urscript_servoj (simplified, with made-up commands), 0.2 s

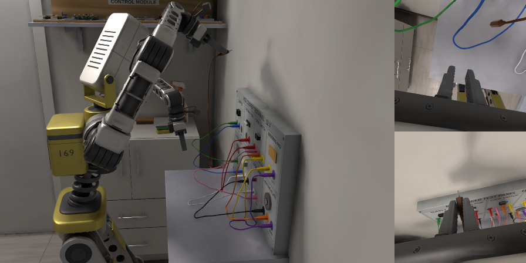R joints 150 0 -96 65 -86 92 -111, 464 29 556, 81 -11 -57, -13 -99 1, 11. L joints 116 55 -110 133 92 -77 69, 356 181 147, 19 -3 -98, -12 -99 1, 20. Torso joints 420. Base. Camera 93 -1163 685, 22 92 -32, 97 -23 1
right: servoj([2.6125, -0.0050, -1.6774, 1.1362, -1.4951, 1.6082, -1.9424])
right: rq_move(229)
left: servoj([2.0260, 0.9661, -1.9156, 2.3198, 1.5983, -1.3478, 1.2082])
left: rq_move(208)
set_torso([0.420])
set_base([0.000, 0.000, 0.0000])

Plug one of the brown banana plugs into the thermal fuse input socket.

right: servoj([2.5727, 0.0071, -1.6886, 1.2331, -1.5046, 1.5798, -1.8497])
right: rq_move(255)
set_base([0.000, 0.000, -0.0001])
